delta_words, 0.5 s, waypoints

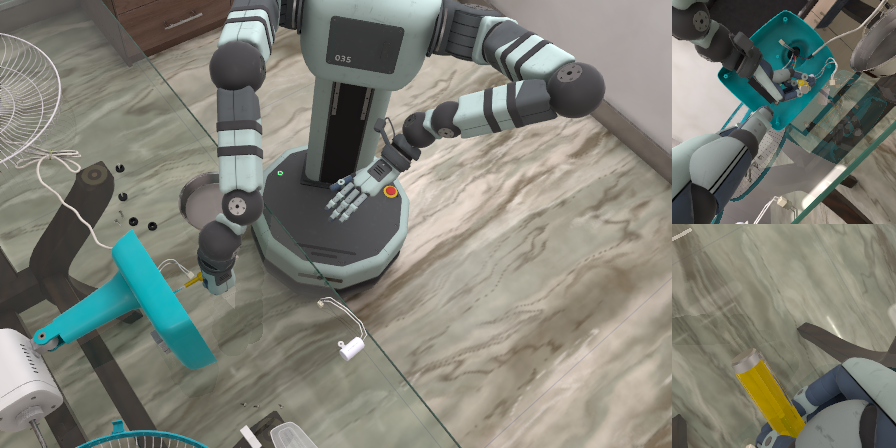R -139 1076 517, -51 70 49, 43 71 -56, 0, tips 14 35 103, 15 42 104, 5 39 52, -9 36 47. L 148 1032 659, -21 96 -20, 69 29 66, 24, tips 47 -87 62, 23 -122 80, 4 -125 91, -15 -121 82. Camera 1133, 9 86 51, 99 -11 0

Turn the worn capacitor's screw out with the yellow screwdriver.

R right 2 down 2 near 5 tipnear 18 cw 3 tipright 14t502529483i505474483m500499501r500500500 L right 0 tipaway 0 open 1t500500501i500500500m500496495r500500500
